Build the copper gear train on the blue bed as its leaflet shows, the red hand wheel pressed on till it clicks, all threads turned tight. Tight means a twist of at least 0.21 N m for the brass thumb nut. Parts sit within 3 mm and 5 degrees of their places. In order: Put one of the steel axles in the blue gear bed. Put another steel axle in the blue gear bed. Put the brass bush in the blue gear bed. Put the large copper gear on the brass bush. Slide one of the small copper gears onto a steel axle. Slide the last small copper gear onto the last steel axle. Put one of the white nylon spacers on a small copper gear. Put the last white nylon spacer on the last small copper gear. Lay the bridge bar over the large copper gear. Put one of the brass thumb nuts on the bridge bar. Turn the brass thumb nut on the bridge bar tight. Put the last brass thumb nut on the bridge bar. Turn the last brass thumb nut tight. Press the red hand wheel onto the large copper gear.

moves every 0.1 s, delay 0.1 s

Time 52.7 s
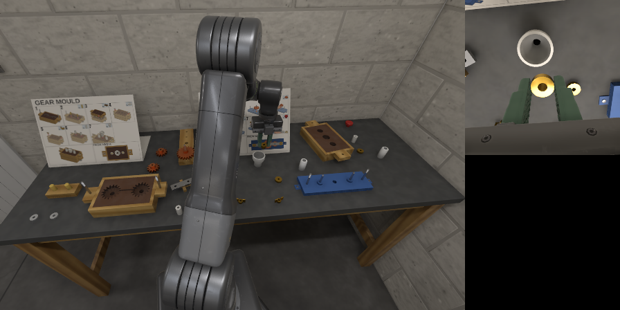C545 R537644413500600500600500509025e502532346

R552499482
R552499482
R552498482
R552498482
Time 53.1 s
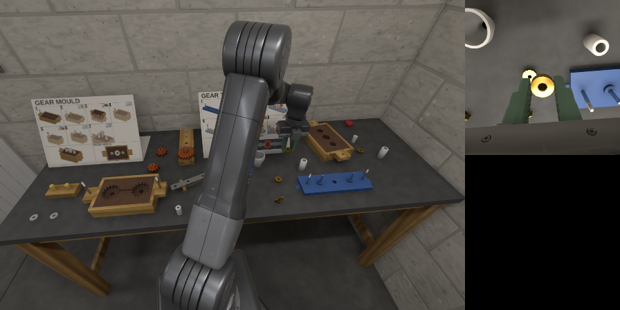C545 R561644406500600500600500509025e514533345

R552499482
R552500482
R552501482
R551504482
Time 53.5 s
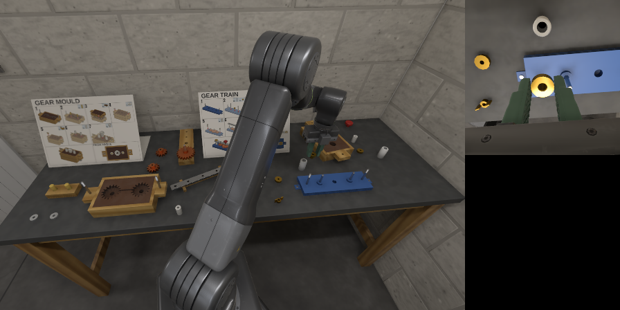C545 R584644398500600500600500509025e526538343

R547515484
R540528486
R528540490
R516544494
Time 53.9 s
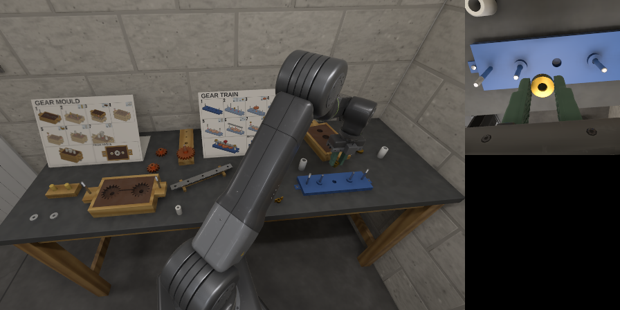C545 R604651391500600500600500509025e539546344

R506537497
R501525498
R500512499
hold
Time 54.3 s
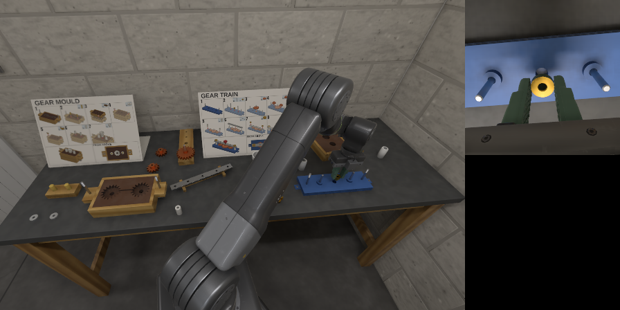C545 R609667390500600500600500509025e545555347

hold
hold
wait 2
R498498500
hold
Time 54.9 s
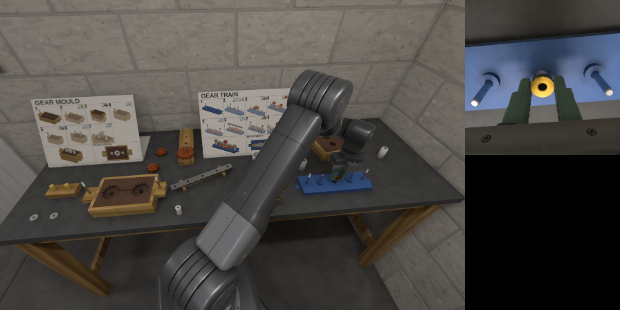C545 R609668390500600500600500509025e546555348

hold
R499499499
hold
R499500499
R499502499
R499504499
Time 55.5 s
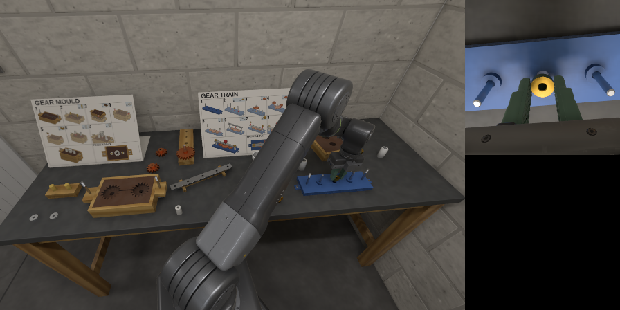C545 R608668390500600500600500509025e545555348

R499505499
R499506499
R499508499
R499510499
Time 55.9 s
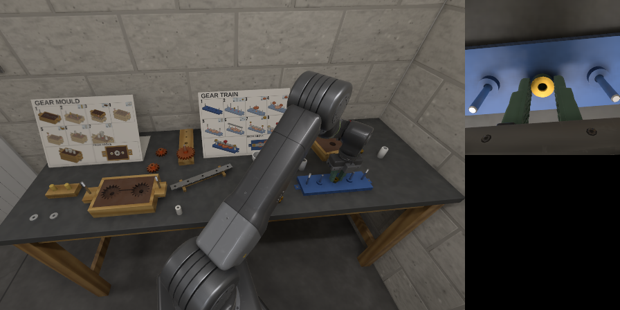C545 R608671390500600500600500509025e546556348

R499507499
hold
hold
R499501499500500500515
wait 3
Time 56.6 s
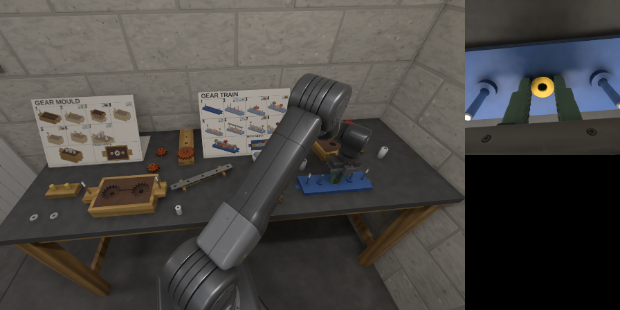C545 R609673390500600500600500509025e547558349

hold
hold
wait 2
R500489499
R499477499
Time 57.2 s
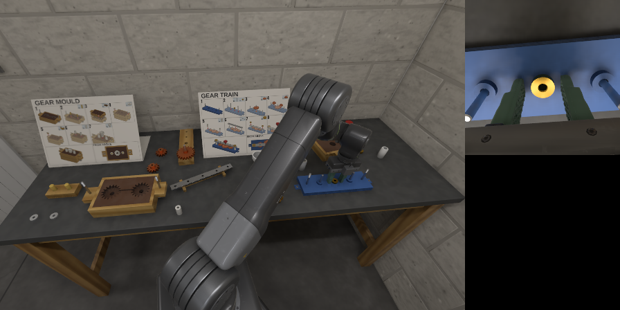C545 R608673390500600500600500509040e547558349

R498463500
R493454501
R481455504
R467462507500500500497
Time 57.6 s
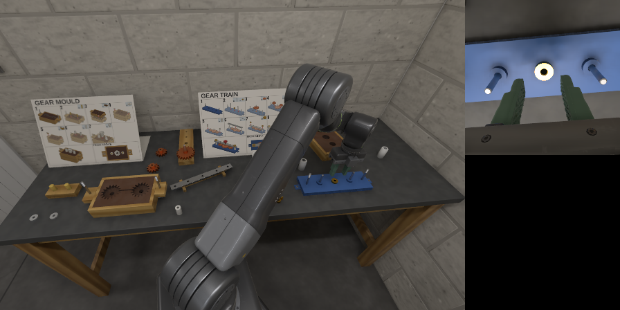C545 R607659390500600500600500509040e542550345

R456475510500500501497
R450486511
R447495512
R447498512500500500500
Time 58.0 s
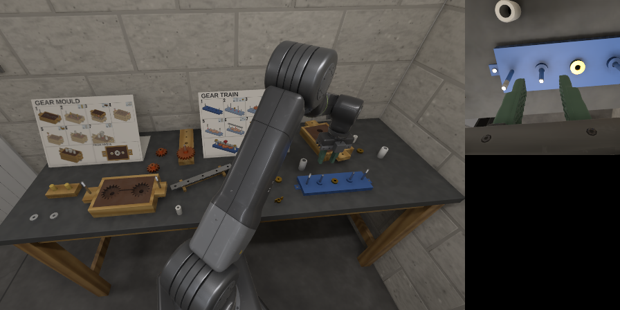C545 R590647395500600500600500509037e530540343

R447499512
R447499512
R447499512
R447499512
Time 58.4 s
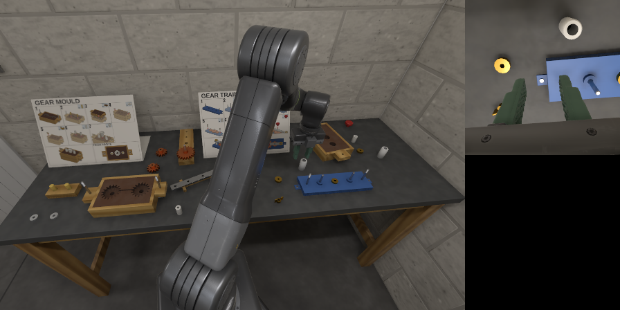C545 R567647400500600500600500509037e517534344

R447499512
R446500511
R447499511
R447499512
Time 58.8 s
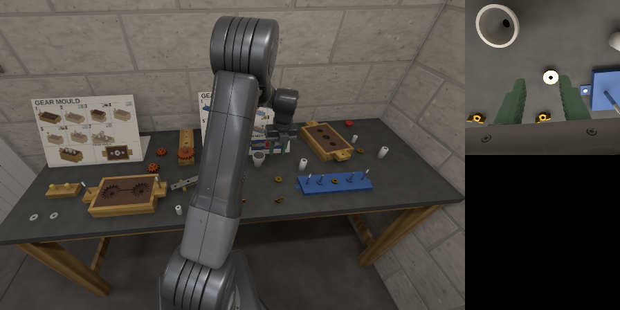C545 R544647406500600500600500509037e506531344

R447499512
R447499512
R447499512
R447499511
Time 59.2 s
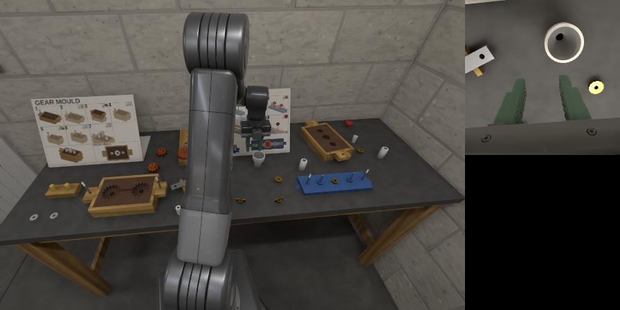C545 R521647412500600500600500509037e494530345

R447499511
R447499512
R447500512
R447500512
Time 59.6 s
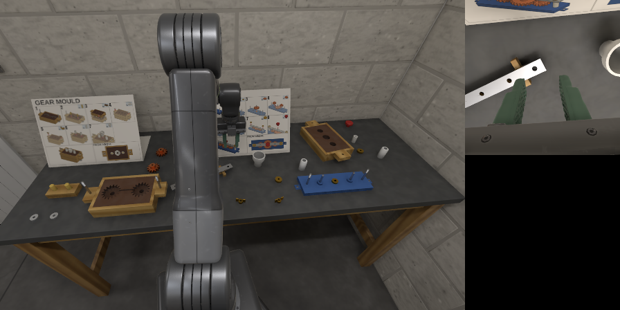C545 R501647417500600500600500509037e484530347

R448499512
R448499511
R447500512
R447500512
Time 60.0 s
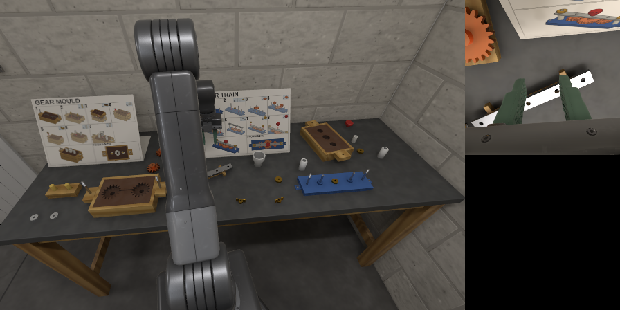C545 R475647424500600500600500509037e473533349

R449502511
R454505510
R467509507
R481510504
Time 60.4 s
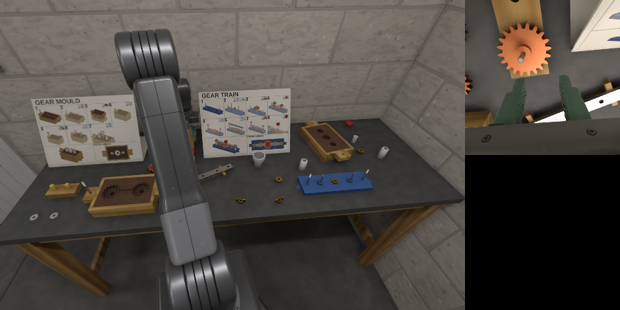C545 R453649429500600500600500509037e462538353

R493507502
hold
hold
hold
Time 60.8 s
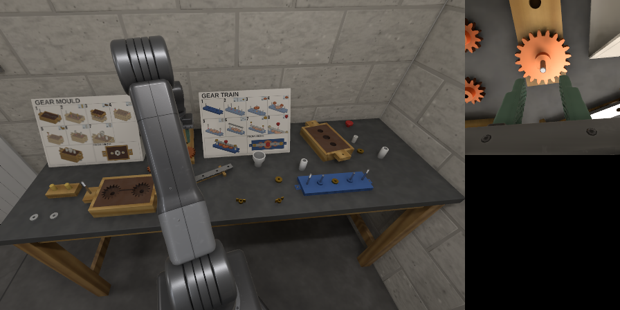C545 R448652431500600500600500509037e459541354

R500499499
hold
R500504501
R500513504
R500524505
R500532503
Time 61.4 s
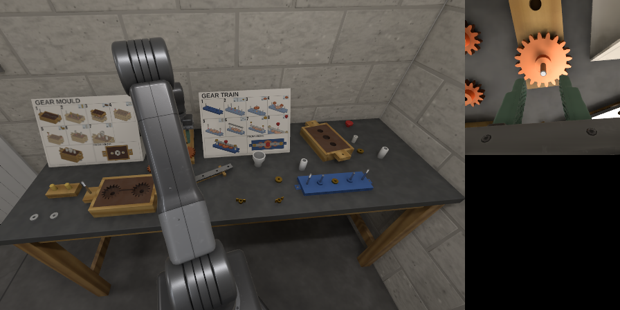C545 R448654432500600500600500509037e459543356

R500531500
R501523499
R501513499
hold
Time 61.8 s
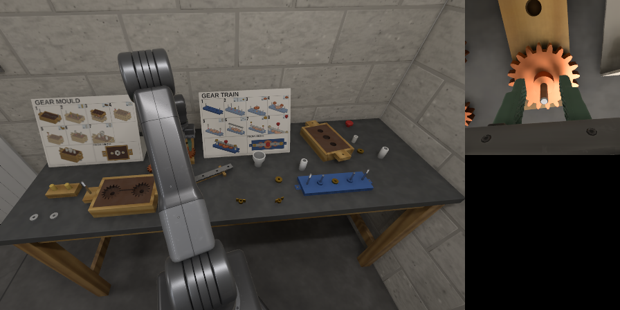C545 R448667432500600500600500509037e457549361

R500500499
R500499499500500500463
hold
hold
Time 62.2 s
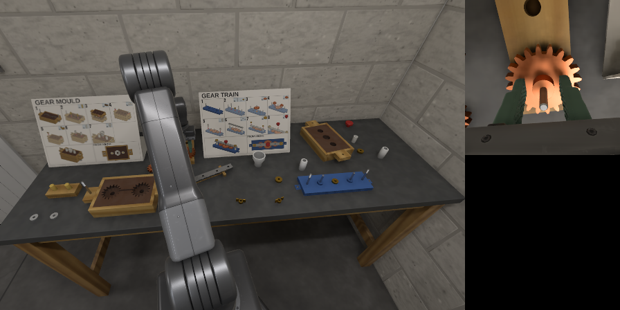C545 R448668432500600500600500509037e457550362

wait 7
R501499499
hold
hold
R501489499
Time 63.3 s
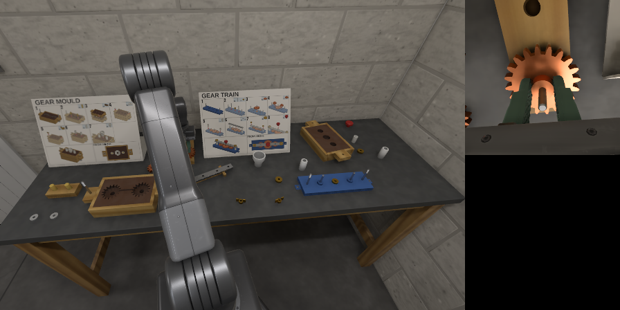C545 R448668432500600500600500509024e457550362

R502478499
R505463498
R511453497
R523453494
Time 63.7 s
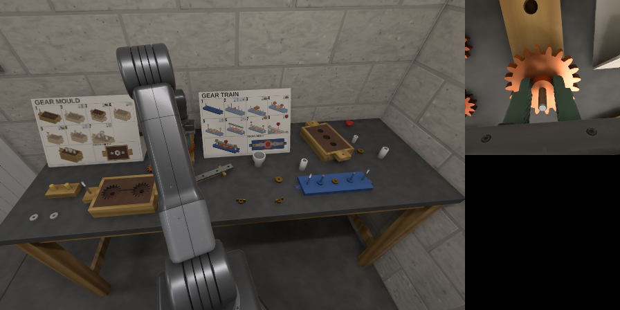C545 R450658432500600500600500509024e458545358

R535462491
R544476488
R549486487500501500500
R551493486
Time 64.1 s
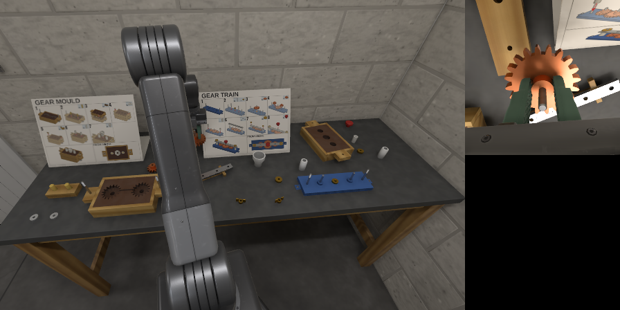C545 R465644428500600500600500509024e467536351

R551497486
R551498486
R551498486
R551497486
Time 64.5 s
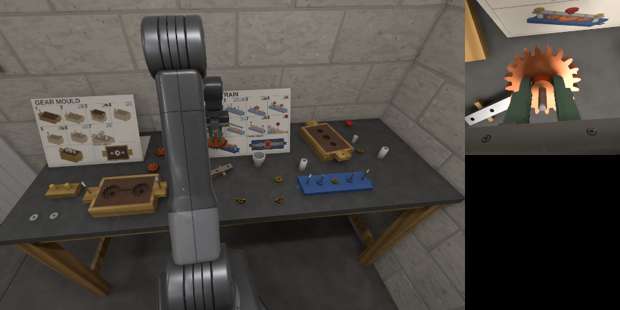C545 R488644422500600500600500508024e478531347

R551497485500501499500
R551497486
R551498486
R551498486
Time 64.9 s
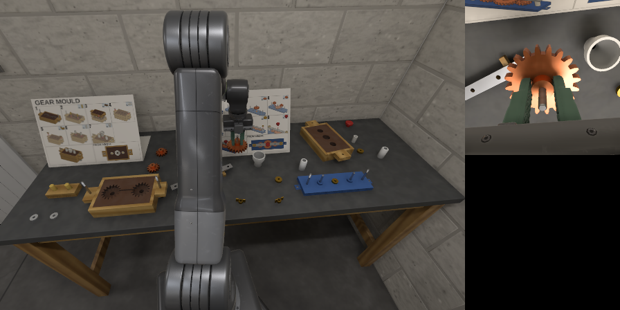C545 R510644416500600500600500507024e488529345

R550497486500501500500
R550497486
R551498486
R551498486
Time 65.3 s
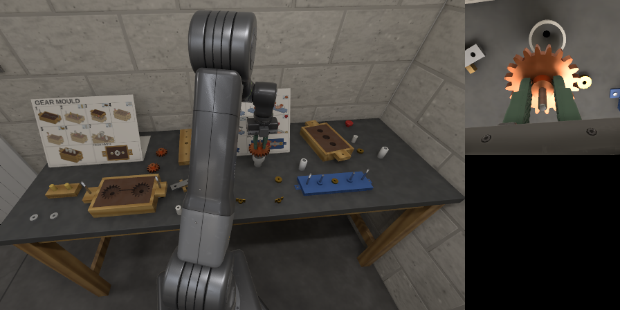C545 R533644410500600500600500506024e498529344

R550497486
R550497485
R550497486500501500500
R550498486
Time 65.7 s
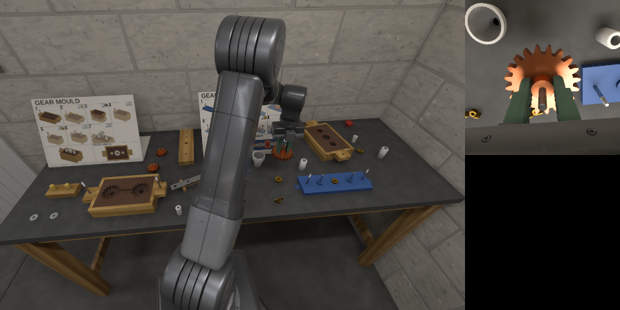C545 R555644404500600500600500506024e509531343

R550497486
R550497486
R551497486501501499500
R551498486
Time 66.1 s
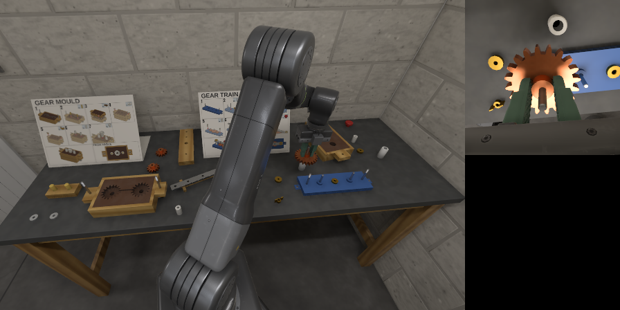C545 R574644399499600500600501506024e521535342

R550499486
R548506486
R545513487
R536525489500501500500
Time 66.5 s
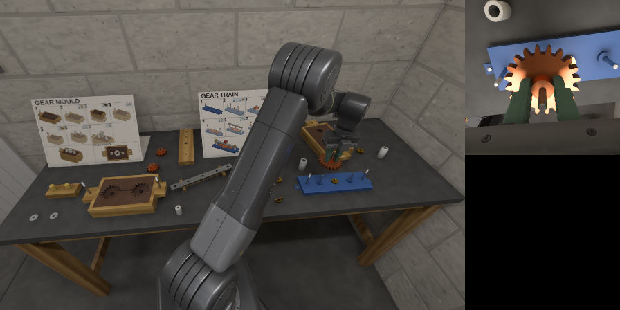C545 R599646392500600500600500505024e533541342

R525533492
R512531496
R503521499500500499500
R499509499
